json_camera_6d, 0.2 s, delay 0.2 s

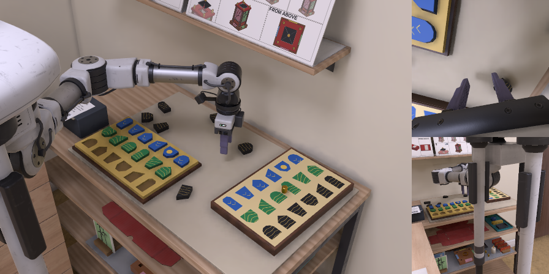R 59 21 1395, -1 80 61, 25 -59 77, 46. Base. Camera 1722, 1 -79 -61
{"arm": {"position": [0.059, 0.021, 1.395], "rotation": [-0.968, -0.158, 0.194, 0.250, -0.585, 0.772], "gripper": 0.046}, "base": [0.000, 0.000, 0.000]}

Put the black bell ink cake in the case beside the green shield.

{"arm": {"position": [0.110, 0.007, 1.422], "rotation": [-0.933, 0.216, -0.287, -0.359, -0.569, 0.740], "gripper": 0.046}, "base": [0.000, 0.000, 0.000]}
